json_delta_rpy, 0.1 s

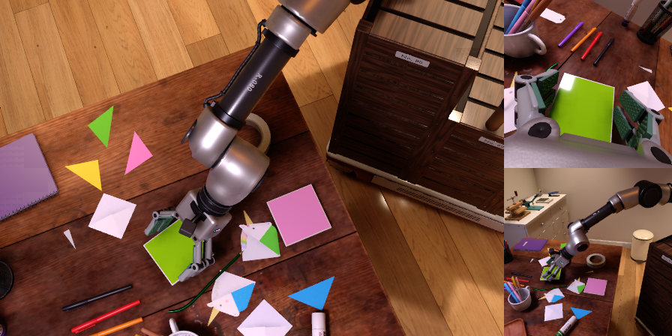R 542 810 799, 35 64 -68, 88 -48 -1, 99. Camera 272 951 1934, 16 -30 -94, -92 -40 -3

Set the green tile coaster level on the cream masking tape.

{"arm": {"position": {"x": -0.3, "y": -17.2, "z": 8.7}, "rotation": {"roll": 0.2, "pitch": 0.1, "yaw": -3.3}, "grip": 0.80}}
